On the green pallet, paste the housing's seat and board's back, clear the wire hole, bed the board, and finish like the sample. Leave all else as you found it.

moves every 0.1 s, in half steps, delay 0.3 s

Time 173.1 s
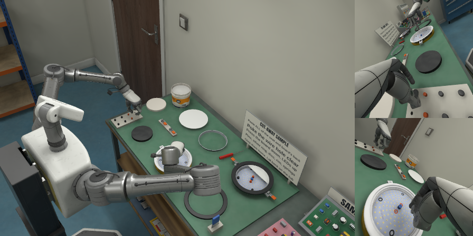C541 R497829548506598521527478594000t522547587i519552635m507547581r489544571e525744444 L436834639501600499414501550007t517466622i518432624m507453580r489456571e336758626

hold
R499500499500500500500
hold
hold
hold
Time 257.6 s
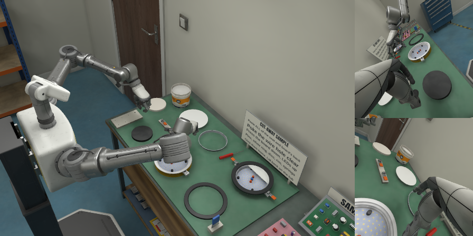C541 R518818573514599507532489594104t509490633i525611635m507613635r489544571e497728466 L451813622500600500427500568007t517466622i518432623m507453580r489457571e350750662

R547512524503508500500e511614506
R548520505501508504500e504610501 Le506504500
R547526490499508507500e497606494
R542530477499510510500e494598497
R539534468499508513500e490588493
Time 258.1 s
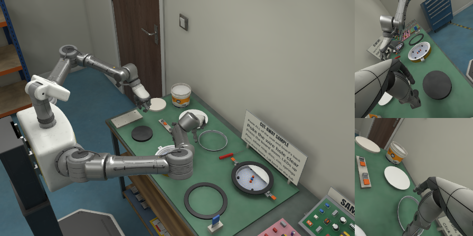C541 R530820584517598510535485593104t509490633i525611635m507613635r489544571e501753469 L451813622500600500427500568007t517466622i518432623m507453580r489457571e350750662

R532534464499506513500e489578494
R525532466497506511500e489560494
R518526470497504509500e490544496
R510518479500502506500e493532499
R504508487500502503500e496518501
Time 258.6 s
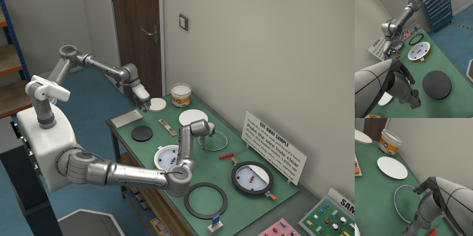C541 R540829578507600507542491590104t509490633i525611635m507613635r489544571e500777467 L451814622500600500427500568007t517466622i518432623m507453580r489457571e350750662

hold
hold
hold
hold
hold
hold
